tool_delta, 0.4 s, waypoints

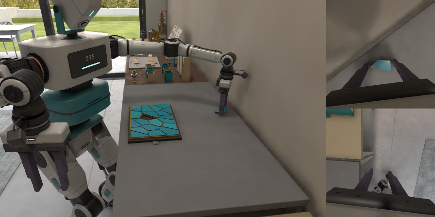R -279 427 429, 0 100 0, -100 0 -3, 55. L 312 548 1090, 0 100 0, -36 0 -93, 95. Base. Camera 568, 0 45 89, 100 0 0

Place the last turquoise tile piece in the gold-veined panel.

R500500500500501500500 L500500501500500500471 B500500500
